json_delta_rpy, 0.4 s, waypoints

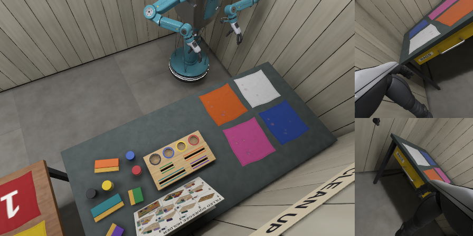R 289 -374 843, 0 0 -100, 100 0 0, 96, tips 15 -12 123, 21 106 124, 4 106 125. L 407 -45 876, 0 0 -100, -100 0 0, 96, tips 15 12 123, 21 -106 124, 4 -106 125. Base. Camera 865 -1300 2016, -24 34 -91, 74 67 6

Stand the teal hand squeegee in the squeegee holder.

{"right": {"position": {"x": 0.1, "y": -1.0, "z": -0.4}, "rotation": {"roll": 0.1, "pitch": 0.0, "yaw": 0.0}}, "left": {"position": {"x": -0.1, "y": -0.9, "z": -0.1}, "rotation": {"roll": 0.1, "pitch": 0.0, "yaw": 0.0}}, "base": {"forward": 2.9, "left": -40.1, "turn_left": -1.0}}
